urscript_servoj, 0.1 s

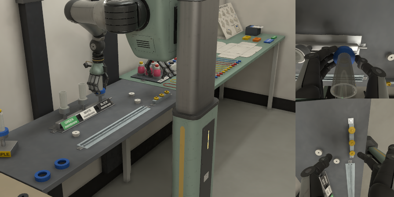R joints 98 82 -126 130 -68 -16 -46, 314 -384 139, -2 0 -100, -100 0 2, 66, tips 0 -43 145, 23 103 129, 0 41 146, -23 102 129. L joints 89 -16 -122 65 -60 11 -99, 499 -124 105, 0 0 -100, -6 -100 0, 51, tips 0 34 145, 23 -27 146, 0 -35 147, -23 -28 146. Torso joints 795. Base. Camera -738 1305 806, 51 -77 -38, -84 -55 -1
servoj([1.7060, 1.4341, -2.1906, 2.2609, -1.1842, -0.2744, -0.8055]) # right
rq_move(122) # right
set_thumb([0.000, -0.043, 0.145]) # right
set_index([0.023, 0.103, 0.129]) # right
set_middle([0.000, 0.041, 0.146]) # right
set_ring([-0.023, 0.102, 0.129]) # right
servoj([1.5471, -0.2816, -2.1323, 1.1291, -1.0503, 0.1989, -1.7246]) # left
rq_move(151) # left
set_thumb([0.000, 0.034, 0.145]) # left
set_index([0.023, -0.027, 0.146]) # left
set_middle([0.000, -0.035, 0.147]) # left
set_ring([-0.023, -0.028, 0.146]) # left
set_torso([0.795])
set_base([0.000, 0.000, 0.0000])

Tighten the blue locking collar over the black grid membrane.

servoj([1.7062, 1.4326, -2.1905, 2.2605, -1.1846, -0.2738, -0.8043]) # right
set_thumb([0.000, -0.042, 0.145]) # right
set_index([0.023, 0.103, 0.128]) # right
servoj([1.5421, -0.2706, -2.1152, 1.1395, -1.0604, 0.1752, -1.9015]) # left
rq_move(181) # left
set_thumb([0.000, 0.012, 0.138]) # left
set_index([0.023, -0.020, 0.144]) # left
set_middle([0.000, -0.018, 0.144]) # left
set_ring([-0.023, -0.020, 0.145]) # left
set_base([0.000, 0.000, 0.0001])
